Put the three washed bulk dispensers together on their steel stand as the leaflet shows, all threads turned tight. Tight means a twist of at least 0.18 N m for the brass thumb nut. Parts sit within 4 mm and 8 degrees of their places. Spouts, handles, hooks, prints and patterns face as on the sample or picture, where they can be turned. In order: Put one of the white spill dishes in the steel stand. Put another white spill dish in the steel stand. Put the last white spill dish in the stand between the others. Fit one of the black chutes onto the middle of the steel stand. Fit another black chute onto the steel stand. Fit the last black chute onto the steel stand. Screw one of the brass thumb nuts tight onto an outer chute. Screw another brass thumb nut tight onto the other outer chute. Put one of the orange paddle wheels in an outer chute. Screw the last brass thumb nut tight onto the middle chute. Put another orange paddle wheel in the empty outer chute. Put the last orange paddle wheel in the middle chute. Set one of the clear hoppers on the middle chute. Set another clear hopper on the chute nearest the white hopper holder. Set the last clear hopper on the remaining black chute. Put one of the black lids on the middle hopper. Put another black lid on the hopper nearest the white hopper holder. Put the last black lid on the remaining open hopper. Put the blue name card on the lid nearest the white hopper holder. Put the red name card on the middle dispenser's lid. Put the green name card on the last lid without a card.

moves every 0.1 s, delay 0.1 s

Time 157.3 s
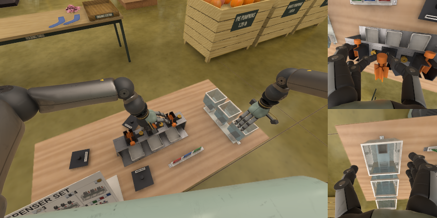C553 R620665352501600500411501454120t500430645i523567647m500568647r477567647e632555289 L487658337525596512415528456019t500518644i523422645m500482646r477420645e402571303

hold
hold
R498499499
R496499499 L498500498
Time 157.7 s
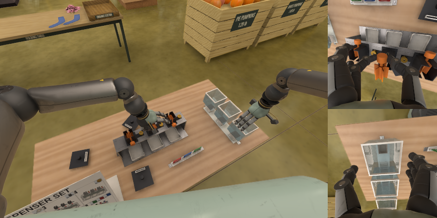C553 R620665352501600500411501454120t500430645i523567647m500568647r477567647e631555289 L487658337525596512415528456019t500518644i523422645m500482646r477420645e401571303

hold
L498499499
hold
hold
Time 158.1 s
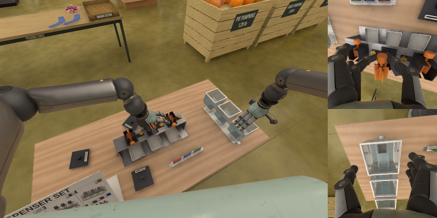C553 R619665352501600500411501454120t500430645i523567647m500568647r477567647e632555289 L487658337525596512415528456019t500518644i523422645m500482646r477420645e401571302

R500505498t500503500i500498500m500498500r500498500 L499507498501501501500
R500511497501500500500t500505500i500496500m500496500r500495500 L498514497502502501500
R499516498t500505500m500496500 L498516497
R499516498t500504500i500496500m500496500r500496500 L498514498
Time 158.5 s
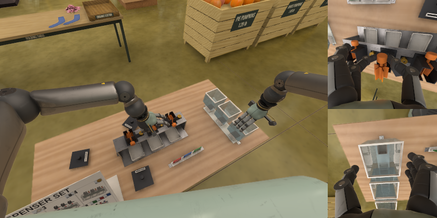C553 R619669351501600501411501454114t500433645i523565647m500565647r477564647e631556289 L487662336525596513413528458019t500518644i523422645m500482646r477420645e402572302

R499514498i500496500m500496500r500496500 L499514499
R499511499t500502500m500496500r500496500 L499516499
Rt500502500i500496500m500496500r500496500 L499517499
R499500499t500503500i500496500m500496500r500496500 L498517498
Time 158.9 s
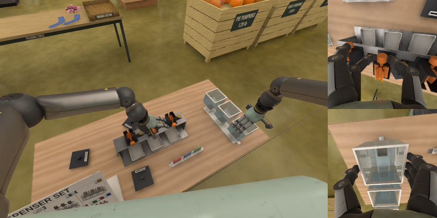C553 R619675351501600500411501454107t500437645i523561647m500561647r477560647e630558291 L487669336525596513414528458019t500518644i523422645m500482646r477420645e402576301

Rt500503500m500496500r500496500 L499515499e505505501
Rt500503500i500496500m500496500r500495500 L499513499
Rt500499500i500496500m500496500r500500499 L499509499
Rm500501500r500501500 L499507498
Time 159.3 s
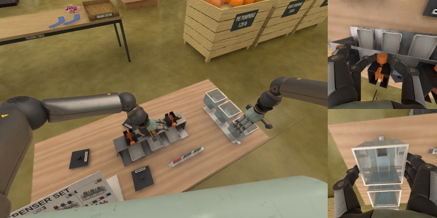C553 R619675351501600501411501454101t500438645i523557647m500557647r477556647e630558291 L486675336525596513414528458019t500518644i523422645m500482646r477420645e403579301

Rt500505500i500499500m500499500r500498500
Rt500515501i500497500m500496500r500493501
Rt500523501i500492501m500490501r500489501
Rt500522501i500490501m500489501r500488501
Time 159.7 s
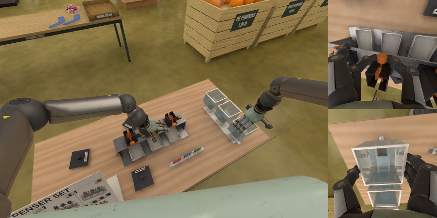C553 R619675351501600501411501454099t500440645i523557647m500557647r477556646e630558291 L486677336525596514414528458019t500518644i523422645m500482646r477420645e404580301

Rt500522501i500487501m500487501r500486501
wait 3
R499498499
hold
hold
R499485498 L499500499t500491497m500515495r500501500
R497471497 Lt500501500m500501500r500500501
R490458492 Lm500499500r500499500
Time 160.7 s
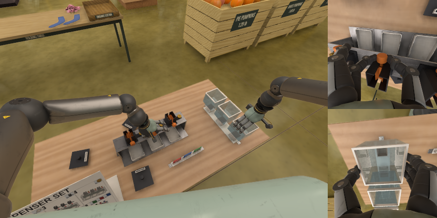C553 R619673351501600501411501454098t500440645i523556647m500556647r477555647e630558290 L486677336525596514414528458019t500518644i523422645m500482646r477421645e403580300

R482451486
R469451483 L499498498t500500499m500500499r500501500
R458456481 Lt500501500i500498499m500499500r500499499
R450464483e497489504 L499497499t500506500i500495498m500496500r500496498
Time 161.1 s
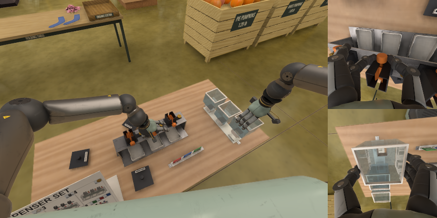C553 R611654347501600501411501454098t500440645i523556647m500555647r477555647e635552282 L486677336525596514414528458023t500520645i523422645m500479646r477420645e403580301

R444470486e493488514 L499495500t500511500i500486493m500491500r500488493
R442475489e488489522 L499486500t500510500i500485492r500483489
R440479491e482485529 L498477498500501500500t500506500i500487492m500495500r500485490
R439481493e474477535 L493472496499503501500i500488491r500489492
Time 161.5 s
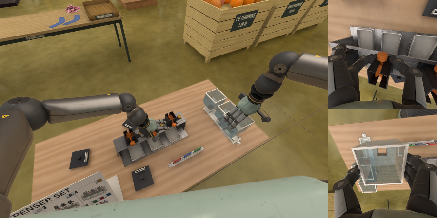C553 R589641341501600502411502454098t500440645i523556647m500555647r477555647e633548286 L486674336525596514414528458038t500528645i523411640m500473646r477411640e403579301

R438482495e468474538 L486471496499506502500i500490493r500493494
R438483497e464479538 L474476506499510503500r500496496
R436485499e457478539 L463483518498514504500i500496497r500497497
R437487502e451477537 L454491529498519505500
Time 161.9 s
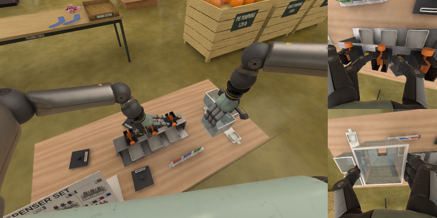C553 R562633339501600501411502454098t500440645i523556647m500555647r477555647e620538302 L480662337523597511409525466041t500530645i523398630m500471646r477401632e399571301

R438487504e450482533 L450497536498524507500
R438487504e448490530 L449505537498527508500
R439488504e447492526 L452511536499529509500
R439489506e444494523 L453519535501529509500
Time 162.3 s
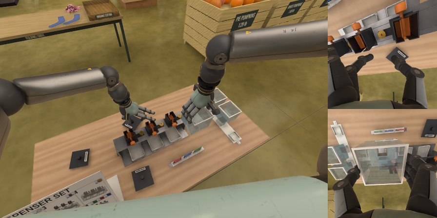C553 R535628340501600501411501454098t500440645i523556647m500555647r477555647e599530316 L460662351516599501401516498041t500530645i523398629m500471646r477401632e399563302

R440489507e443493518 L456525532502526508500
R438489508e438486512 L460531528502522507500r500496496
R438490509e437489508 L466534523502517505500
R440492509e440497505 L475529517502512503500
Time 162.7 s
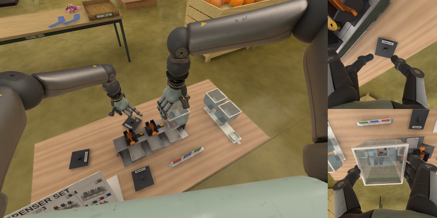C553 R508624343501600501411501455098t500440645i523556647m500555647r477555647e574525323 L440673365504600498407504537041t500530645i523398629m500471646r477401632e410564307

R445495508e445504503 L484522511502507502500
R459501505e457507501 L493511504502503502500
R474506502e471508500
R488505500 L501498498
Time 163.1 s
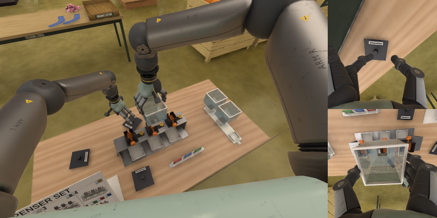C553 R485623347501600501411501454098t500440645i523556647m500555647r477555647e551525324 L432683371500600499412501548041t500530645i523398629m500471646r477401632e419571308

hold
L502499498500500500500
hold
L501499498
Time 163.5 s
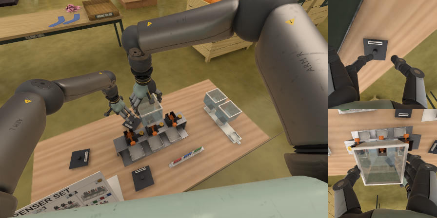C553 R481624347500600501411501454098t500440645i523556647m500555647r477555647e547526324 L432683371500600500412500548041t500530645i523398629m500471646r477401632e418571309

hold
R501499498
R502499498 L501498497
R503499499
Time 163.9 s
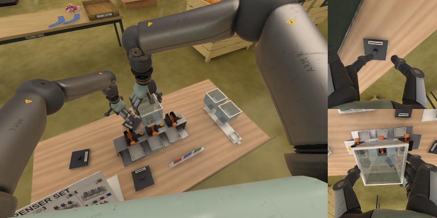C553 R481624347500600501411501454098t500440645i523556647m500555647r477555647e548526324 L432683371500600500412500548041t500530645i523398629m500471646r477401632e418571309

R502499499 L501498498
hold
hold
R501504498
R501510498
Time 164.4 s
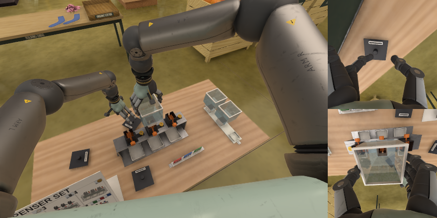C553 R481625347500600501411501454098t500440645i523556647m500555647r477555647e548526324 L432683371500600500412500548041t500530645i523398629m500471646r477401632e418570308

R501512498
R500512498
R501510498
R501506499
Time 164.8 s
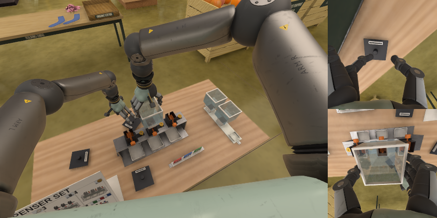C553 R481630347500600501411501454098t500440645i523555647m500555647r477555647e547530325 L432683371500600500412500548041t500530645i523398629m500471646r477401632e418570308

R501502499
hold
hold
R501501499t500512501i500494500m500494500r500494500
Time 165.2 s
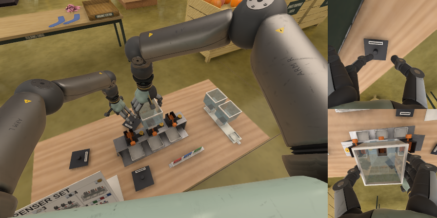C553 R481632347500600501411501454098t500440645i523556647m500555647r477555647e547531326 L432683371500600500412500548041t500530645i523398629m500471646r477401632e418570309

Rt500499500i500500501m500500501r500500501
Ri500501500m500501500r500501500
Rt500499500
R502500498i500501500m500501500r500501500
R501499498t500499500
R501498499t500496500i500505500m500505500r500505500
R501496499t500492500i500508500m500508500r500508500
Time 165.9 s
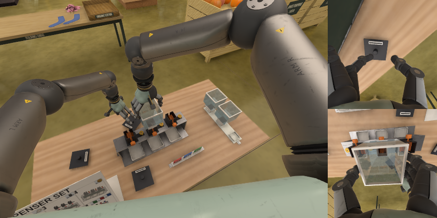C553 R481632347500600501411501454102t500438645i523558647m500558647r477558647e547531326 L432683371500600500412500548041t500530645i523398629m500471646r477401632e418570309

R501490499i500509500m500509500r500509500
R501483499
R504478500
R507477501
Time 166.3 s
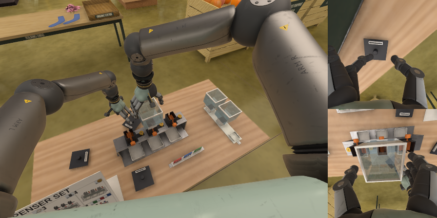C553 R481628347500600501411501454119t500431645i523567647m500567647r477567647e548529325 L432683371500600500412500548041t500530645i523398629m500471646r477401632e418570308

R515481506
R522485510e515489498
R524491510t500501500
R520494508t500501500
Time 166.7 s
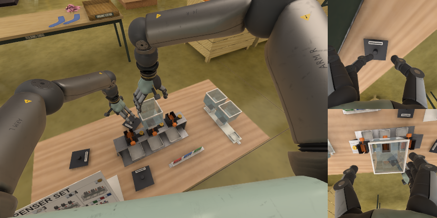C553 R487620350500600501411501454120t500430645i523568647m500568647r477568647e554524324 L432683371500600500412500548041t500530645i523398629m500471646r477401632e418571309

R512497504
hold
hold
hold
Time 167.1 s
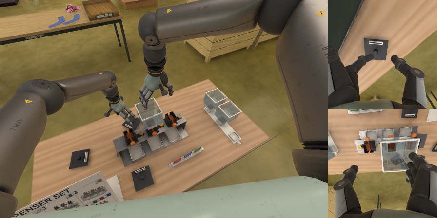C553 R492619353500600501411501454119t500431645i523568647m500568647r477568647e557522324 L432683371500600500412500548041t500530645i523398629m500471646r477401632e417571308

R501500499
hold
hold
R501500499
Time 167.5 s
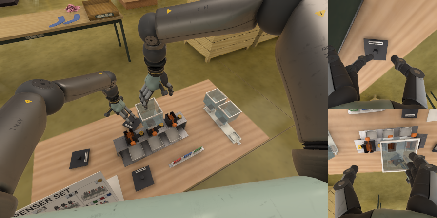C553 R492619353500600501411501454119t500431645i523568647m500568647r477568647e558522324 L432683371500600500412500548041t500530645i523398629m500471646r477401632e418571309

hold
hold
hold
B503501500
B512504500
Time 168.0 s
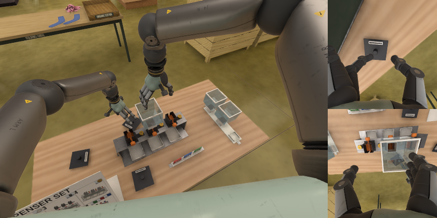C553 R492619353500600501411501454119t500431645i523568647m500568647r477568647e558523324 L432683371500600500412500548041t500530645i523398629m500471646r477401632e418571309

B523508499
B532511499
B535511499
B533511499
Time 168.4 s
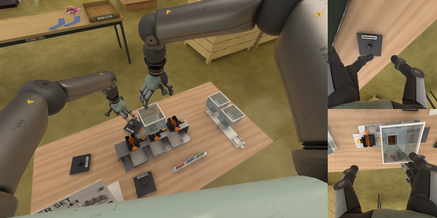C553 R492619354500600501411501454119t500431645i523568647m500568647r477568647e557523323 L432683372500600500412500548041t500530645i523398629m500471646r477401632e419571308

B525508499
B513504499
hold
hold
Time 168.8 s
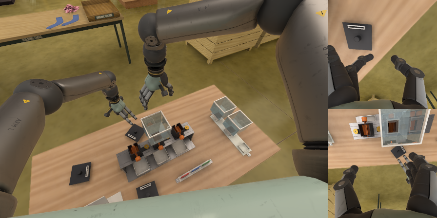C554 R493619351501600501411501454119t500431645i523568647m500568647r477568647e559522321 L433684370500600499412501548041t500530645i523398629m500471646r477401632e418570306

hold
hold
hold
hold
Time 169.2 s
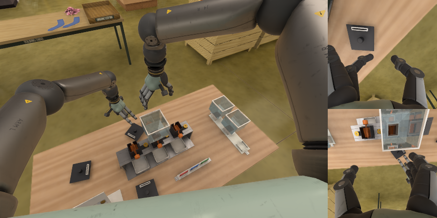C553 R492619353500600502411501454119t500431645i523568647m500568647r477568647e557523325 L432683372500600500412500548041t500530645i523398629m500471646r477401632e417571310

hold
hold
hold
R504499498 L503498496
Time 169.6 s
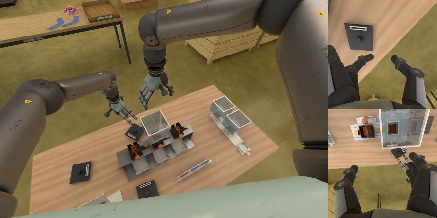C553 R492619353500600501411501454119t500431645i523568647m500568647r477568647e558523324 L432683371500600500412500548041t500530645i523398629m500471646r477401632e418571308

R516501501 L512502491
R530502502 L522506484
R545503502 L532511477
R555503502 L537515474
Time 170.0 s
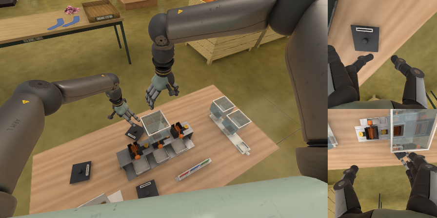C553 R502620354500600501411501454119t500431645i523568647m500568647r477568647e564523324 L439685367500600500412500548041t500530645i523398629m500471646r477401632e417571308

R560503502e546500491 L533522477501500500500
R560504502e544500488 L523526484
R558505502e542504487 L512526490
R558505503e541505485 L504522495
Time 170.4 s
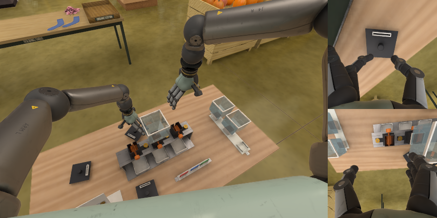C553 R526622356500600501411501454119t500431645i523568647m500568647r477568647e584523320 L451695359500600501412500548041t500530645i523398629m500471646r477401632e418577308

R558505503e538505483 L501512498
R558506502e535506482 L500503498
R558507502e533508482
R558509503e530509482
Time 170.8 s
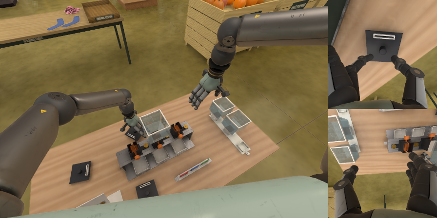C553 R553624357500600501411501454119t500431645i523568647m500568647r477568647e603525312 L452700358500600501412500548041t500530645i523398629m500471646r477401632e421581307

R556511503e526510483
R556512503
R555514503e523520485
R555517503e520520486
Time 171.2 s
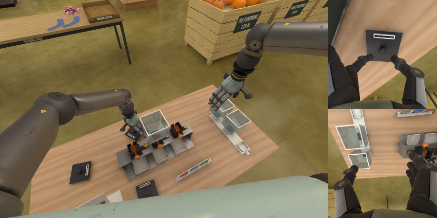C553 R578630359500600501411501454119t500431645i523568647m500568647r477568647e616529303 L451700358500600501412500548041t500530645i523398629m500471646r477401632e421581307

R554522502500500500500e515519489
R550527502e512522492 L499499499
R545534502e509528496
R539539502e504527500
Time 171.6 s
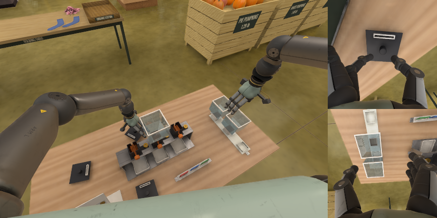C553 R601641361500600500411500454119t500431645i523568647m500568647r477568647e624539297 L451700358500600501412500548041t500530645i523398629m500471646r477401632e421581307

R528543501e500527504
R518543500e496527507
R508535499e494518509
R502525499
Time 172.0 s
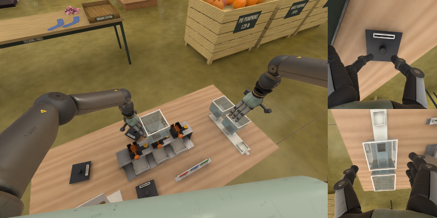C553 R613660362500600500411500454119t500431645i523568647m500568647r477567647e625551297 L451700358500600501412500548041t500530645i523398629m500471646r477401632e421581307

R500512499
hold
hold
hold
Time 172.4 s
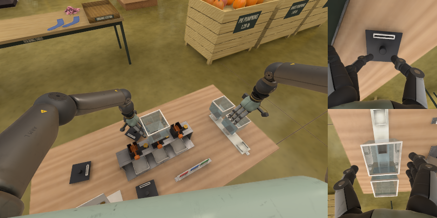C553 R613665362500600500411500454119t500431645i523568647m500568647r477567647e624554298 L451700358500600501412500548041t500530645i523398629m500471646r477401632e421581307

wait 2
R498498499
R496497499 L498500499
hold
L499499499
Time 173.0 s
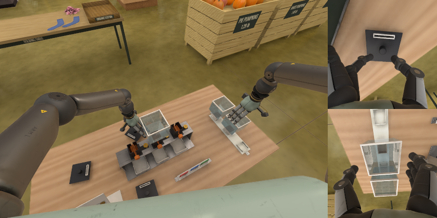C553 R613665362500600501411500454119t500431645i523568647m500568647r477567647e624553298 L451700358500600501412500548041t500530645i523398629m500471646r477401632e421581307

hold
hold
R499505499t500501500i500499500m500499500r500499500
R499512499500499499500t500505500i500496500m500496500r500495500
R499517499
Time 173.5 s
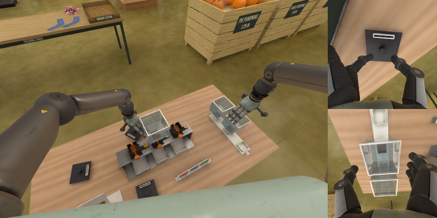C553 R612666362500600501411500454119t500431645i523568647m500568647r477567647e624554299 L451700358500600501412500548041t500530645i523398629m500471646r477401632e421581307

R500517499t500504500i500496500m500496500r500495500
R500515498t500503500i500496500m500496500r500495500
R499511498i500496500m500496500r500495500
R499505499t500502500i500496500m500496500r500495500
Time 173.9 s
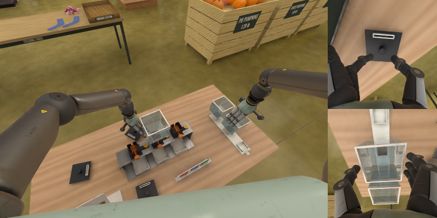C553 R613674362501600500412501453109t500436645i523562647m500562647r477561647e622558301 L451700358500600501412500548041t500530645i523398629m500471646r477401632e421581307

Rt500503500i500496500m500496500r500495500
Rt500503500i500496500m500496500r500495500
Rt500504500i500496500m500496500r500495500
Rt500499500i500496500m500496500r500501500
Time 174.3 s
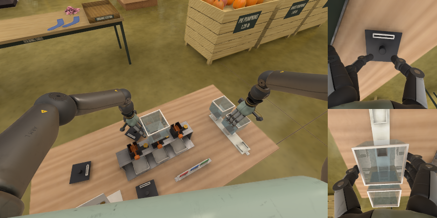C553 R613675362501600500412501453101t500438645i523557647m500557647r477556646e621559301 L451700358500600501412500548041t500530645i523398629m500471646r477401632e421581307

Ri500501500m500496500r500501500
R499496498t500505501i500499500m500499500r500497500
R499486498t500513502i500496501m500497501r500493501
R497473498t500519502i500492501m500494501r500490501
R489459493t500518501i500491501m500492501
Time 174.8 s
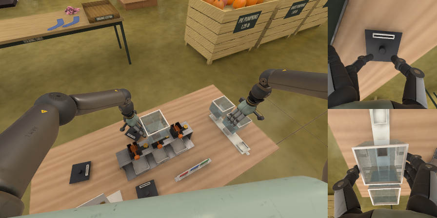C553 R612672362501600500412501453100t500439645i523557647m500556647r477556647e622558300 L451700358500600501412500548041t500530645i523398629m500471646r477401632e421581306

R480451486t500517501i500490501m500491501r500489501
R469451482e508479489
R458455482
R452462483
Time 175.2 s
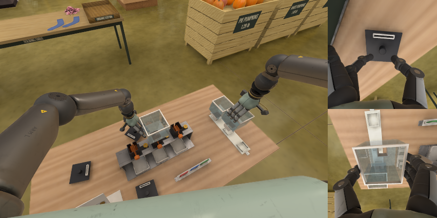C553 R602652357501600501412502453098t500440645i523556647m500556647r477555647e628549294 L451700358500600501412500548041t500530645i523398629m500471646r477401632e421581307

R447466485
R445469487
R443472488e482481520
R441475488e476477524
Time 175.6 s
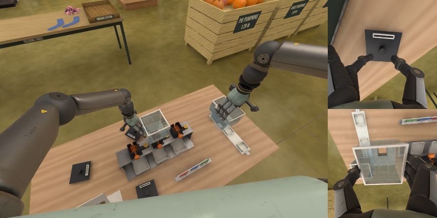C553 R580638350501600501411502454098t500440645i523556647m500556647r477555647e626544296 L451700358500600501412500548041t500530645i523398629m500471646r477401632e421581307

R440476490e470479527
R439479491e465474527
R439480492e461476527 L499499499
R440482493500501501500e460483525
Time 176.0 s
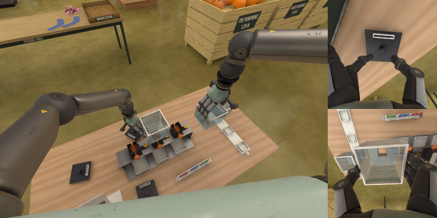C553 R554629347501600501411502454098t500440645i523556647m500556647r477555647e613534307 L451700358500600501412500548041t500530645i523398629m500471646r477401632e421581307

R439484493e454480523
R442486494e451481521
R445489494e454490519
R457497495e463499515
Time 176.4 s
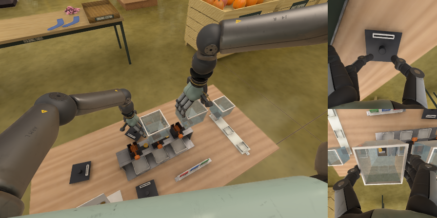C553 R528623344500600501411501454098t500440645i523556647m500556647r477555647e595525316 L451700358500600501412500548041t500530645i523398629m500471646r477401632e422581307

R472504497e474502510
R487504498e485504506
hold
hold
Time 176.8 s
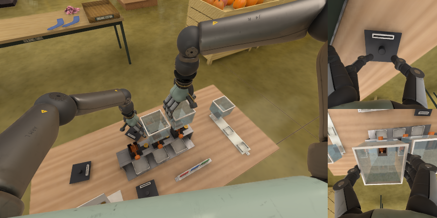C553 R518624343500600501411501454098t500440645i523556647m500556647r477555647e583525321 L451700358500600501412500548041t500530645i523398629m500471646r477401632e422581307

hold
hold
hold
hold
